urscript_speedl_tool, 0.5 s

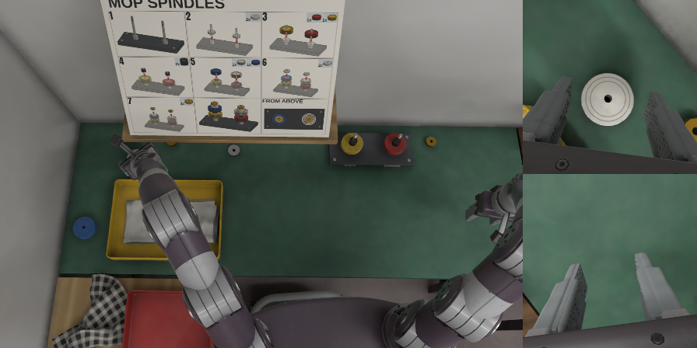R 543 1155 281, 0 100 -1, -98 0 19, 49. L -358 1232 474, -40 80 45, 75 0 67, 72. Base. Camera 1287, 0 95 32, 100 1 0

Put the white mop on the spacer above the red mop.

speedl(in_tool([0.000, 0.000, 0.000, 0.00, 0.00, 0.00]), a=5) # right
rq_move(121) # right
speedl(in_tool([0.000, 0.000, 0.011, 0.01, 0.00, -0.01]), a=5) # left
rq_move(61) # left
set_base([0.000, 0.000, 0.000])
